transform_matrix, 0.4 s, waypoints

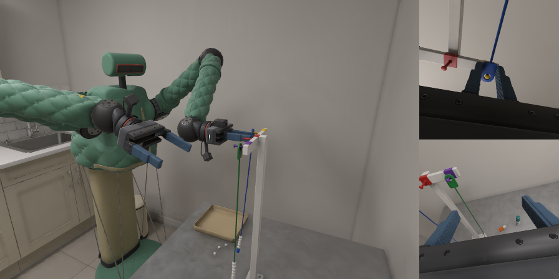R 819 -491 470, 94 8 -34, 9 -100 0, 110. L 905 -238 465, 100 9 0, -9 100 0, 24. Camera 1167 -895 657, -50 82 -28, 85 52 1
right matrix: 0.341 0.087 0.936 0.819 0.027 -0.996 0.083 -0.491 0.940 -0.003 -0.342 0.470; gripper: 0.110
left matrix: -0.001 -0.089 0.996 0.905 -0.002 0.996 0.089 -0.238 -1.000 -0.002 -0.001 0.465; gripper: 0.024

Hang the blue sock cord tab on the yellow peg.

right matrix: 0.341 0.096 0.935 0.818 0.036 -0.995 0.090 -0.491 0.939 0.003 -0.343 0.471
left matrix: 0.000 -0.088 0.996 0.916 -0.003 0.996 0.088 -0.237 -1.000 -0.003 -0.001 0.464; gripper: 0.000
